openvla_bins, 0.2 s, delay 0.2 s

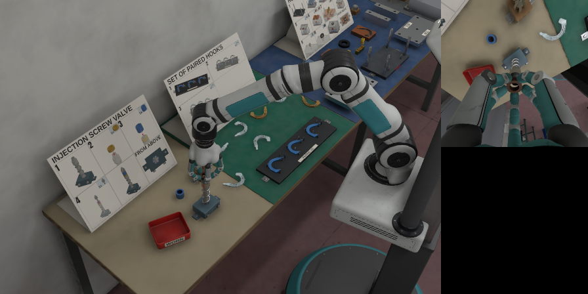R -51 88 1759, -1 69 72, 75 48 -45, 27, tips 0 -22 147, 20 -6 147, 13 17 148, -13 18 148, -21 -7 147. Base. Camera 1512, 0 -70 -72

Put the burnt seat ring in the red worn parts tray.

110 141 121 127 106 144 16 128 130 127 126 128 127 127 126 127 129 127 127 130 129 127 128 128 128
